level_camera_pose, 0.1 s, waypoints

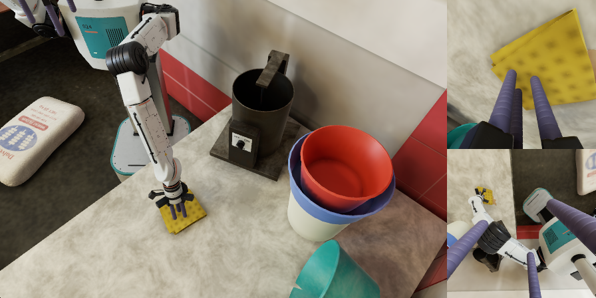R -474 496 807, 0 100 0, -100 0 1, 116. L -183 1185 527, 8 95 -29, -21 30 93, 31. Camera 1221, 0 81 58, 100 0 0
R382624452500600500400500501116 L454796382508595471479530593031

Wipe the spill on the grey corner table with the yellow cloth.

L453798386509594467476534591031
